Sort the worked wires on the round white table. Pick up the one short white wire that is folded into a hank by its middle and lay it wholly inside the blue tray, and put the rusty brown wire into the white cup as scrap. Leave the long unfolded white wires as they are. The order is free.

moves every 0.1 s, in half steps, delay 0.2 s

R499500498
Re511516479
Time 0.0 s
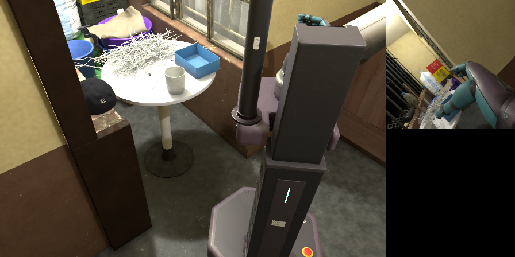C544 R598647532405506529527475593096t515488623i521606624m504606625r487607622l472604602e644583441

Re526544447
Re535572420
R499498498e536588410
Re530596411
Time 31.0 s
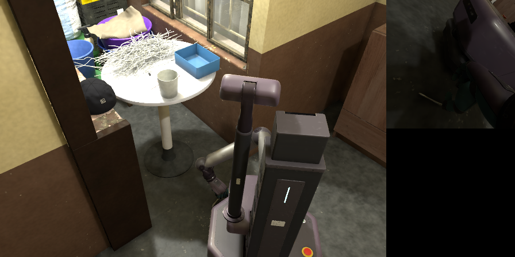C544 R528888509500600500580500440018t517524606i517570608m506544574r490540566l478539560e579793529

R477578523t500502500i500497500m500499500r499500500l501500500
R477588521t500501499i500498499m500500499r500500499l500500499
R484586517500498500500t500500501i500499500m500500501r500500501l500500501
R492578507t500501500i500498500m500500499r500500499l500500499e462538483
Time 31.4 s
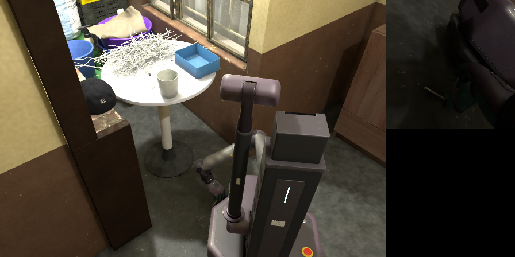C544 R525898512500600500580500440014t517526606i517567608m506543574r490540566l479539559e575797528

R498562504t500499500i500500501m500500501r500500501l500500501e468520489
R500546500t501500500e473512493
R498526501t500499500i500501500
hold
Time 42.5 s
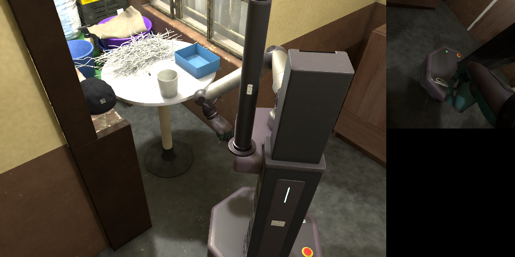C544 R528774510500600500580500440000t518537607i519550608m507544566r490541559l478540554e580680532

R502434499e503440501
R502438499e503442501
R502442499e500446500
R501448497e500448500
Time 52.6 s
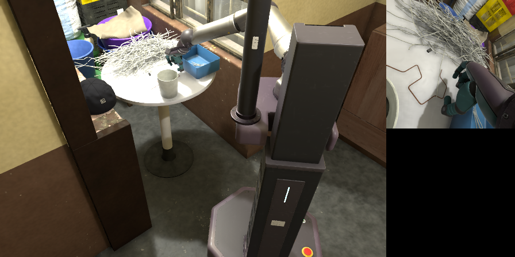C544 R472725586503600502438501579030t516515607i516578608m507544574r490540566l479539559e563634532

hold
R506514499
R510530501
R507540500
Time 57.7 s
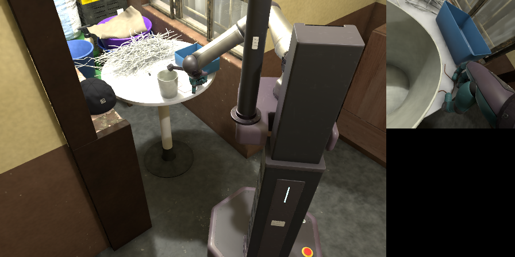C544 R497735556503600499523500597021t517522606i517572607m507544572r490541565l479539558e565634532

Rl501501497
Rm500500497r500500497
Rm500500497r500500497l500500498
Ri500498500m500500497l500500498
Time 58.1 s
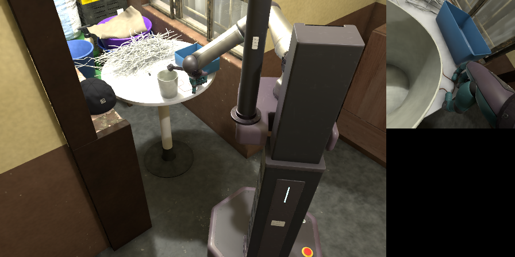C544 R497735556503600499523500597018t517524606i517570607m507544570r490541562l479540555e565634532

Rt500501500m500500497r499501498l500501499
Rm500500499r499501499
Ri500499500m500500502r500501501l500500501
Rm500500503r500500502l500499502
R502498496t500501500m500500504r500500503l500499503
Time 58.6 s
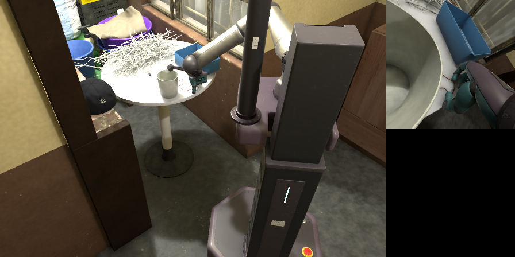C544 R497735556503600499523500597017t517524606i517569607m507544566r490541559l479541553e565634532

R512498488500504500500r500499503
R523498479500508500500m500500503l501500502
R530498472500510500500
R532498471500508500500r500500501
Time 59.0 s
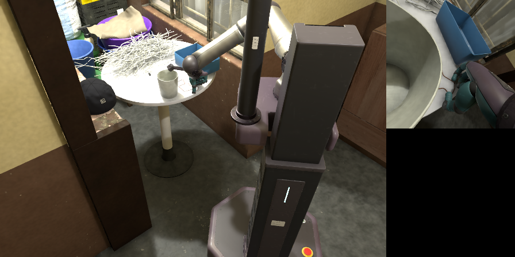C544 R497735555503600499524500597017t517524607i517569607m507544570r490541562l478540556e566634532

R523498479t500500499l500500501
Rm500500501r500500501
hold
hold
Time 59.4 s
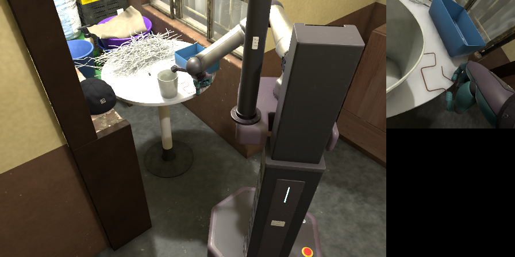C544 R502735551503600499528500596017t517524607i517569607m507544572r490540564l479540557e568633533

hold
Rt500498501i500502501r500500501l500500501
Rt499495501i499506500m500500501
Rt499492501i499508500m500500502r500500501
Ri499508500r500500501l501500501
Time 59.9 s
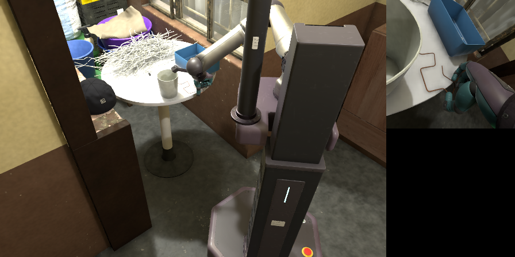C544 R503735551503600499528500596019t517523606i517570608m507544573r490540565l478539558e568633533

hold
hold
hold
hold
hold
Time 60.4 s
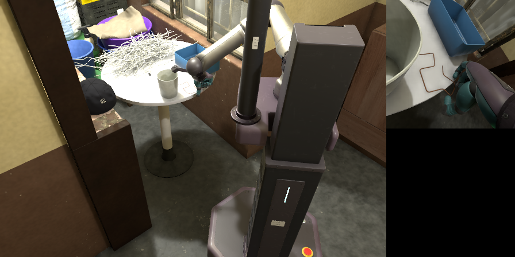C544 R503735551503600499528500596031t516516607i516579607m507544574r490540566l479539560e568633533

R501478497500504500500t501511499i501489500
R502462496498508504500t500502500i500498500m500500499
R507460496496518512500t500504499i500496499m500500497r500500497l500500497e526488501
R514472496494528520500t500503499i500497499e540500501
R517484494493534523500t501503499i501495500m500500501r500500501l500500501e548514501
R517488494491536524500e549514500
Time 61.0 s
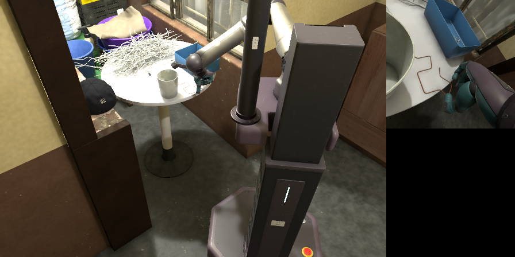C544 R503730550501600498533502594024t516520607i516574607m507544573r490540565l479539559e570631533

R518492491491538524500t501502500i500497501
R518494491490538525500
R517494490491538527500t500502500
R516492492491538527500t499499500i500498500
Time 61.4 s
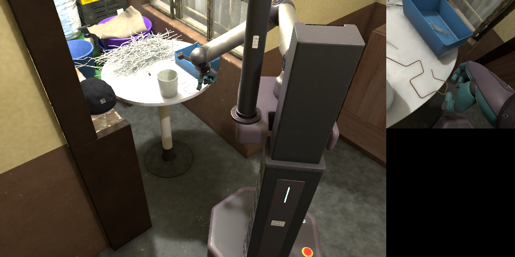C544 R505728549485599494552513585017t517524606i517569607m507544574r490540566l479539560e579633533

R516492492491538524500t500502499i501496498m500500498r500500498l500500498
R516492492491538524500t501500500i500499499m499500500r500500499l500499500
R515494491491538524500t500503499i500498499m500500499r500500498l500500499
R515496491491538527500t500500501i499502501m500500501r500500501l500500501e551530488
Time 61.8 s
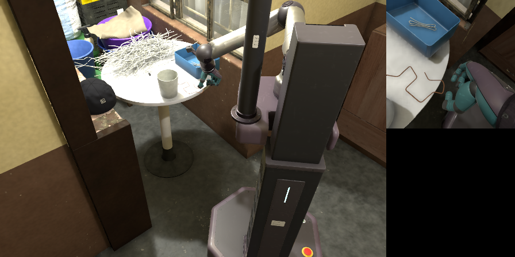C544 R507727548468595494567527569014t517525606i517566607m507544574r490540566l479539559e588636532

R512498493491538527500i500502501e550536486
R510502494491538524500
R507504496491538524500
R506508494491538524500
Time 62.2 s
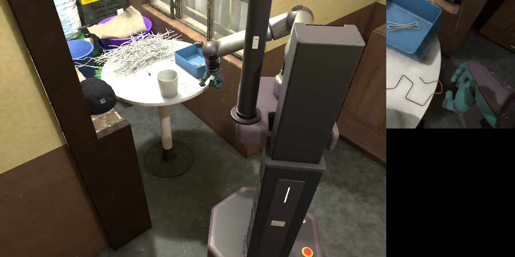C544 R509726547452588499576542549013t517527606i517566607m506544574r490540566l478539559e597640530

R504510495491538527500
R504510495491538527500
R505508497492538526500
R504508495492536526500
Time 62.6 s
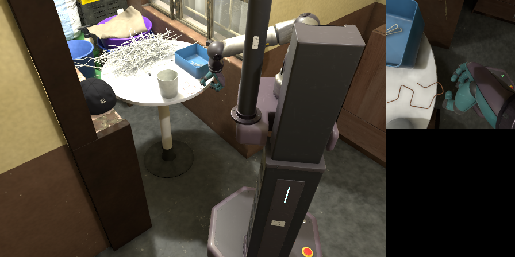C544 R509727547440580507578556528014t517527606i518567608m506544574r490540566l478539560e603646527

R504508495491536524500e534548475
R503510493490538525500
R501510495490538525500
R502510496492538526500
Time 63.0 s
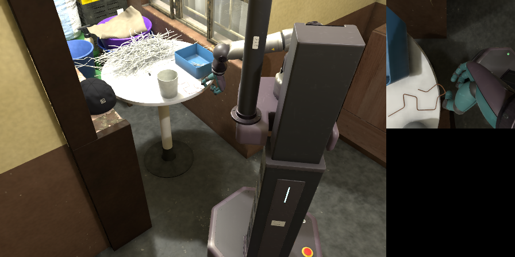C544 R510728547431570518572569507014t517527606i518567608m506544574r490540566l478539560e610653523

R502508496492538526500
R501508495491536524500
R501506495492532521500
R501506495494526518500
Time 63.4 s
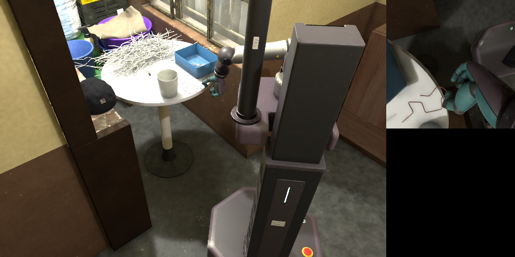C544 R510730547427560531559579487014t517527606i518567608m506544574r490540566l478539560e615662518

R502502496497516511500
hold
hold
R499500498
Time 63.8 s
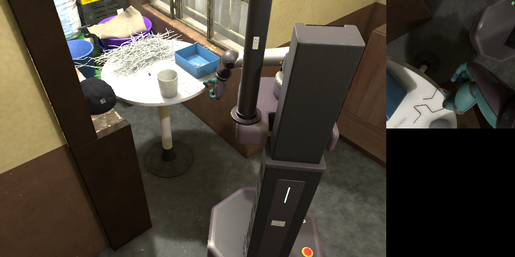C544 R510731546427554542547584474014t517527606i518567608m506544574r490540566l478539560e618668514

hold
R497500499
R487508506t500503499i500497499m500500499r500500499l500500499e486512504
R475516513t500501500i499500500m500500501r499500500l501500500
R470520516t500503499i500498499m500500499r500500499l501500499
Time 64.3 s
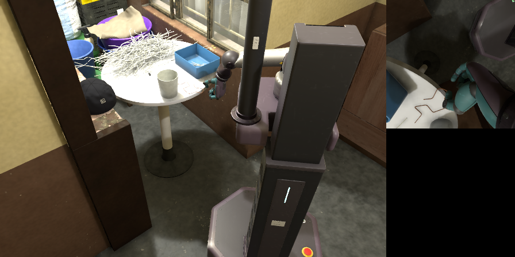C544 R510731547426553542546585474014t517527606i518567608m506544574r490540566l478539560e618668514

R474516516t500500501i500500501m500500501r500500501l501500500
R485510509
Rl500500501
Rt500499500
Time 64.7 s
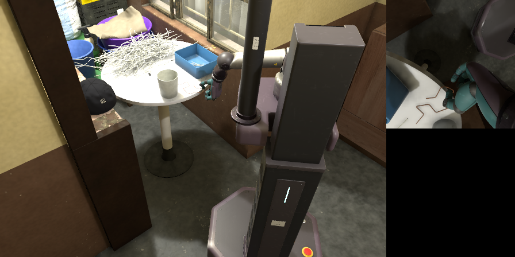C544 R505734549426553542546585474011t517529606i517566607m506544574r490540566l479539559e613670515

hold
Rt500505500i500495500
Rt500505500
Ri501495500
Ri501494500
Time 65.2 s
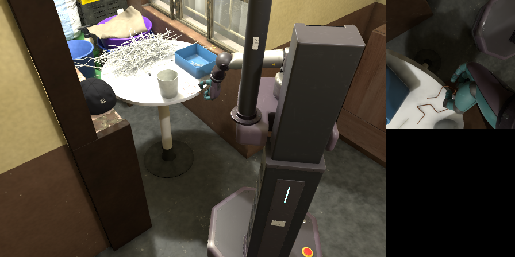C544 R504735550426553542546585474010t517529607i517565608m506544574r490540567l479539560e612671516

hold
Rt500502500i500494500
Rt500503500i500494500
Ri501494499
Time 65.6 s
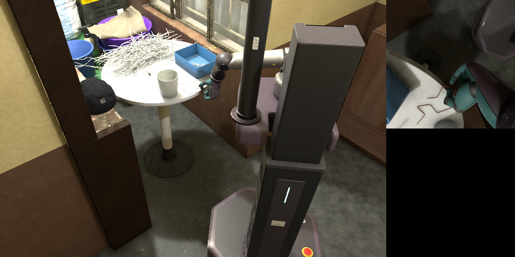C544 R504735550426553542546585474003t517533607i519558608m506544574r490540567l479539560e612671516

Rt501503499
Rt501504500i501496499
Rt500504500i500496499
Rt500504500
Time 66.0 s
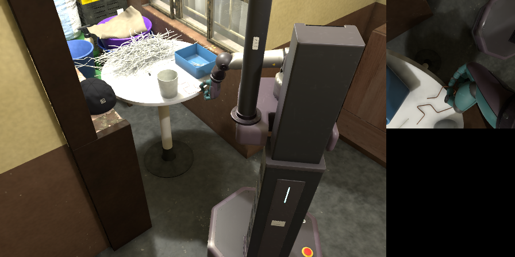C544 R504735550426553542546585474000t517536607i519551608m507544574r490540567l479539560e612671516

Rt500505500
Rt500505499
Rt500506499
Rt500506499
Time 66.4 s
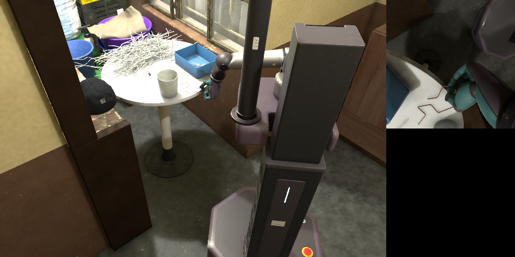C544 R504735550426553542546585474000t518539607i519550608m507544574r490540567l479539560e612671516

Rt500506499
Rt501503497r500500499
Rt501505496i501494496m500500498r500500498l500500498
Rt501507495i502493495m500500497r500500497
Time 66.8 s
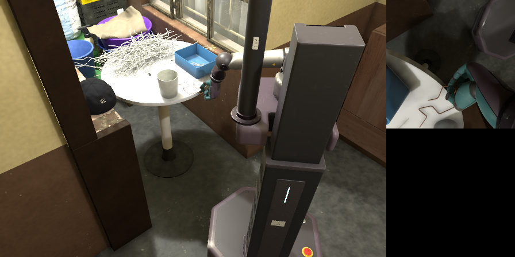C544 R504735550426553542546585474000t517541609i519551609m507544575r490540567l479539560e612671516

Rm500500497r500500497l501500497
Rm500500497r500500497
Rm500500497r500500497l501501497
Rm500500497r500500497
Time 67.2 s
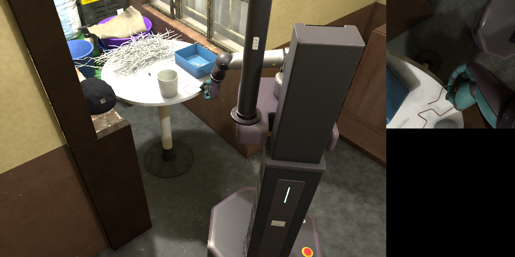C544 R504735550426553542546585474000t517542607i522550608m507544572r490540564l479539558e612671516

Rm500500497r500500497l500500498
R502494499m500500497r500500497l500500498
R503472505m500500497l500500498
R506446513m500500497r500501498l500501498
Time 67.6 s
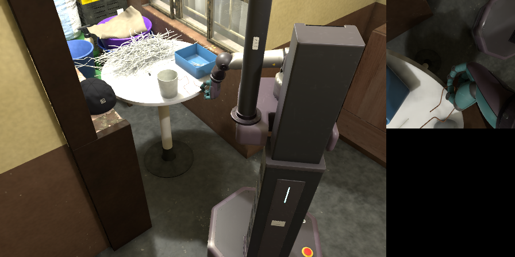C544 R504735550426553542546585474000t517542607i523550608m507544568r490540560l479540555e612671516

R509424518502500499500m500500497l500501498e509464511
R507414519505496497500m500501498r500501498e506460513
R501412513513488490500m500501498r499501499l500501499
R494414509519480486500r499501499
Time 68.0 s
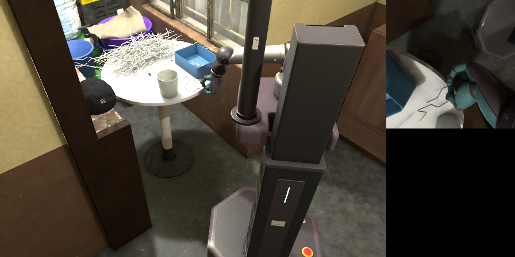C544 R505727552427553542546585474000t517542607i523550608m507544564r490541558l479541552e613666517

R486418504524476481500r499502499
R484422500527474479500
R484426500529474478500
R484428500530474480500e470434523
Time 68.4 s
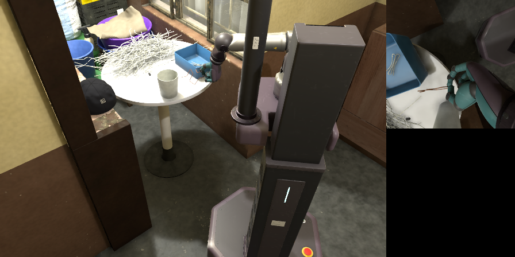C544 R504712554427555540555583487000t517542607i523550608m507545562r490542556l478542551e612656522

R483428499530472480500e469440519
R482430497529472478500
R481434495529472478500
R479438496529474478500
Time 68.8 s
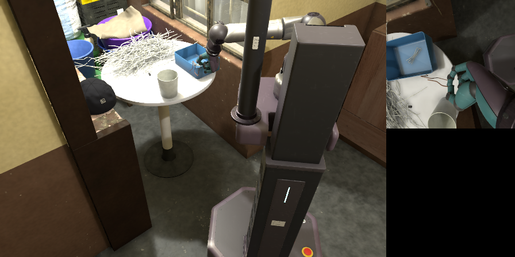C544 R501699554428558538566575512000t517542607i523550608m507545562r490543556l478542551e606643526

R478444495529474478500
R477446493529474478500
R476452491530472480500e465448505
R473454491530472480500e460454503
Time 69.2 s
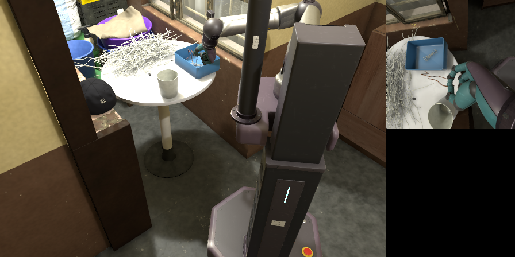C544 R497688554430561536571560536000t517542607i523550608m507545562r490543556l478542551e600631529

R473456491529474478500e460458503
R470458490529474478500
R469460488529474478500
R469462488529472478500
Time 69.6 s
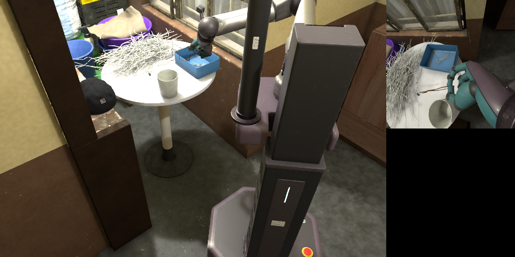C544 R492680553432564536570542557000t517542607i523550608m507545562r490543556l478542551e593622530

R471462487529472478500
R471464487530472480500
R472464489530474480500
R470464490530474480500
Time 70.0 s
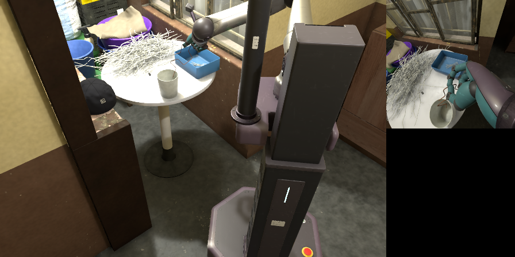C544 R487674551435567536563521574000t517542607i523550608m507545562r490543556l478542551e586614529

R470468490529472478500
R472472489529472478500e473470491
R472474489529472478500
R473476491529474478500
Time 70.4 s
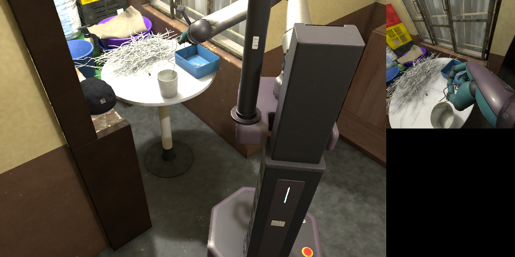C544 R481668550438569538551498586000t517542607i523550608m507545562r490543556l478542551e580606528

R473480491529474478500
R474484492529472478500
R474488492529472478500
R475490494530472480500
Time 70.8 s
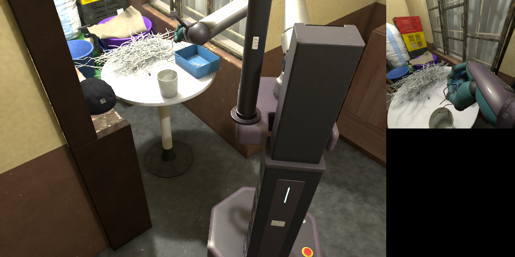C544 R476664548442571540534476591000t517542607i523550608m507545562r490543556l478542551e576601526

R475494494530472480500
R475496494529474478500e485488495
R475498494527474479500
R476498496527474479500
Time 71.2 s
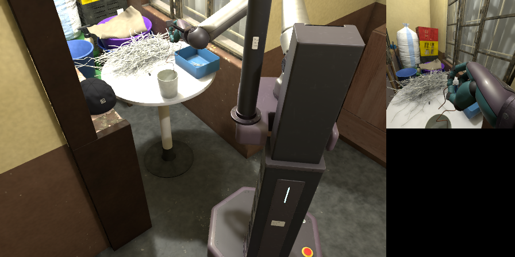C544 R471662548444571543513457589000t517542607i523550608m507545562r490543556l478542551e572596524

R476498496529472478500
R476498496529472478500
R476498496530472480500
R478498495530472480500
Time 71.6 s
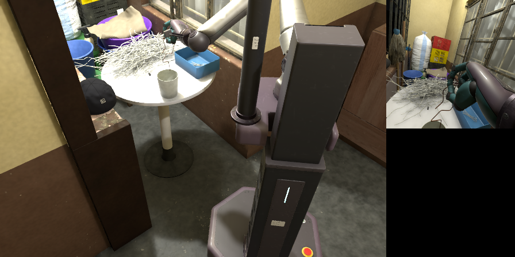C544 R467662547447571546492441581000t517542607i523550608m507545562r490543556l478542551e569594522

R477498493529472478500
R478498495527474479500
R481498495522478482500
R485498495518482487500t502502498i497500499m500499503r500499502l501499502
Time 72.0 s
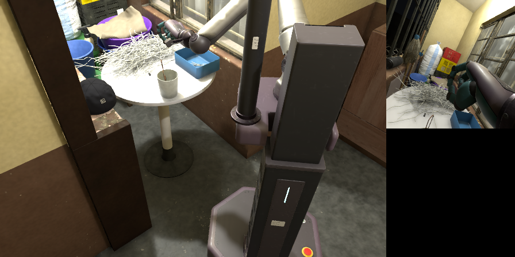C544 R462662547448570550470431566000t516542607i523550608m507545562r490543556l478542551e566591521

Rm500499506r500498505l501498504
R498498497505496497500t502504498i497498498m500499507r500498505l501498504
Rt502504498m500500504
Rm500500501r500500501l500500501
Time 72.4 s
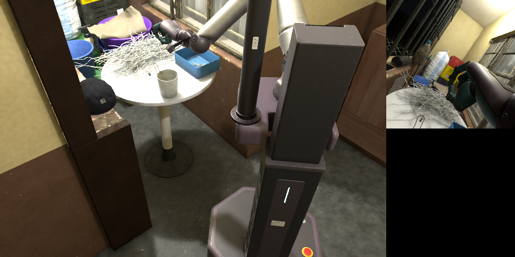C544 R459662546449568552456427553000t516542607i520551608m507544565r490542558l479541553e565589519

Rt502503498i501498498
R500500500499498498500i501498499
R497506502495492491500t501498500i500503500m500500501r500500501l500500501
R494514506491486482500t501490501i499511501m500500504r500500502l500500502
R489520509486482473500t501485501i499516500m500500505r500499503l501499504
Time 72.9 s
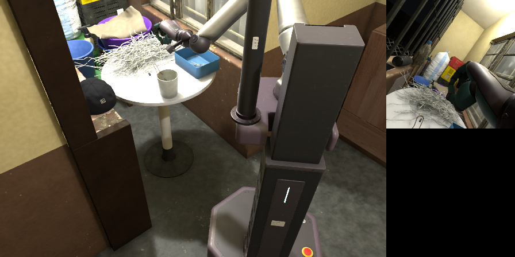C544 R459662546449569552456427552000t516542606i520552608m507544569r490541561l478540556e565589519

R487524510483480468500t500487501i498512500r500499503l501499503
R485526509482478467500r500500502l500500502
R485526509482476467500t500498499r500500502
R486526511482476467500
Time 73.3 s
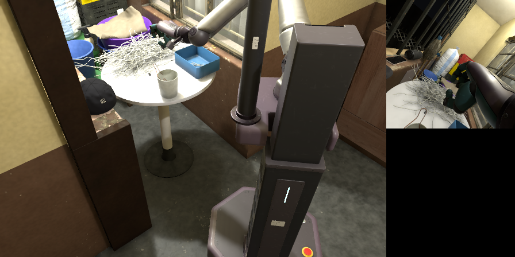C544 R457667548455579542441439552012t517528607i518566608m507544574r490540564l479539559e566585517

R486526511480476468500i500499500
R485526509480478468500l501500500
R485528509482478467500
R483526510482476467500
